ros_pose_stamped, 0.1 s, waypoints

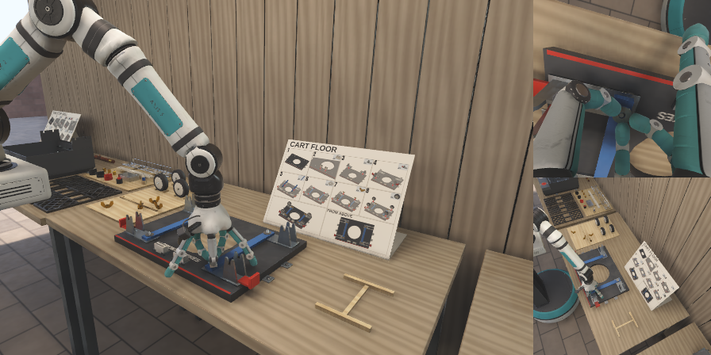R 354 -471 41, 2 -3 -100, 65 76 -1, 18, tips 0 -16 133, 101 -33 139, 10 13 133, -10 14 132, -94 -30 143. Base. Camera -150 -1007 464, 77 57 -28, 60 -80 1
pose: {position: {x: 0.3535, y: -0.4707, z: 0.0406}, orientation: {x: 0.344, y: 0.939, z: -0.012, w: 0.014}}
gripper: {position: 0.0176}
thumb: {thumb_x: 0.0000, thumb_y: -0.0162, thumb_z: 0.1325}
index: {index_x: 0.1009, index_y: -0.0328, index_z: 0.1393}
middle: {middle_x: 0.0103, middle_y: 0.0134, middle_z: 0.1327}
ring: {ring_x: -0.0097, ring_y: 0.0143, ring_z: 0.1318}
little: {little_x: -0.0944, little_y: -0.0303, little_z: 0.1427}
base: {forward: 0.0000, left: 0.0000, turn_left: 0.000}

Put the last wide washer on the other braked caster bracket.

pose: {position: {x: 0.3537, y: -0.4711, z: 0.0334}, orientation: {x: 0.344, y: 0.939, z: -0.012, w: 0.014}}
gripper: {position: 0.0027}
thumb: {thumb_x: 0.0000, thumb_y: -0.0129, thumb_z: 0.1304}
index: {index_x: 0.1021, index_y: -0.0332, index_z: 0.1387}
middle: {middle_x: 0.0080, middle_y: 0.0115, middle_z: 0.1305}
ring: {ring_x: -0.0080, ring_y: 0.0111, ring_z: 0.1304}
little: {little_x: -0.0932, little_y: -0.0302, little_z: 0.1429}
base: {forward: 0.0000, left: -0.0002, turn_left: 0.001}
